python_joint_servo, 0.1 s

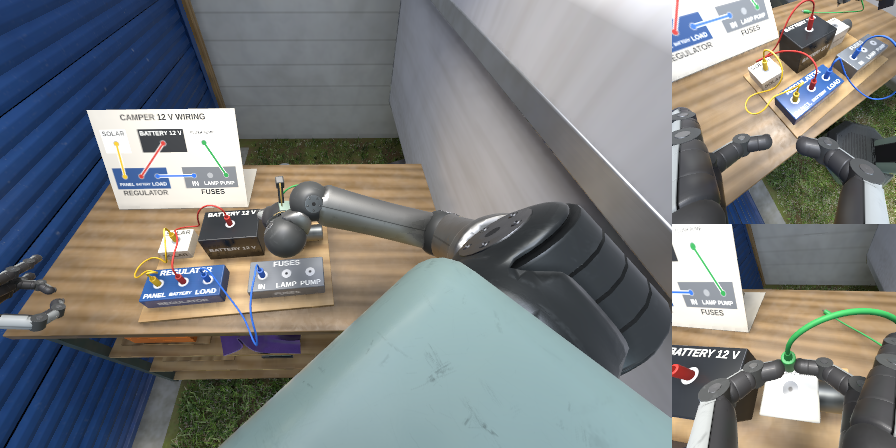R joints 24 38 -36 122 -69 -97 -134, 562 -257 142, 75 -36 -56, -46 -89 -4, 9, tips 0 -9 128, 23 104 128, 0 18 131, -23 103 129. L joints 83 55 -92 84 -49 31 137, 626 210 180, 15 -71 -69, -98 -19 -2, 24, tips 0 22 129, 23 -99 133, 0 -20 131, -23 -103 129. Torso joints 802. Base. Head -41 52. Camera 111 -49 682, 46 -41 -79, -66 -75 0
right.servo_j([0.412, 0.656, -0.632, 2.132, -1.203, -1.686, -2.333])
right.gripper.move(0.009)
right.move_thumb(0.000, -0.009, 0.128)
right.move_index(0.023, 0.104, 0.128)
right.move_middle(0.000, 0.018, 0.131)
right.move_ring(-0.023, 0.103, 0.129)
left.servo_j([1.455, 0.963, -1.613, 1.458, -0.849, 0.542, 2.399])
left.gripper.move(0.024)
left.move_thumb(0.000, 0.022, 0.129)
left.move_index(0.023, -0.099, 0.133)
left.move_middle(0.000, -0.020, 0.131)
left.move_ring(-0.023, -0.103, 0.129)
torso.move(0.802)
base.move(0.000, 0.000, 0.000)
head.move(-0.724, 0.908)

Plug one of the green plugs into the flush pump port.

right.servo_j([0.448, 0.684, -0.709, 2.125, -1.179, -1.693, -2.313])
right.gripper.move(0.000)
right.move_thumb(0.000, 0.003, 0.119)
right.move_middle(0.000, -0.005, 0.117)
right.move_ring(-0.023, 0.104, 0.127)
left.servo_j([1.454, 0.964, -1.613, 1.459, -0.848, 0.542, 2.399])
left.move_thumb(0.000, 0.021, 0.129)
left.move_index(0.023, -0.103, 0.129)
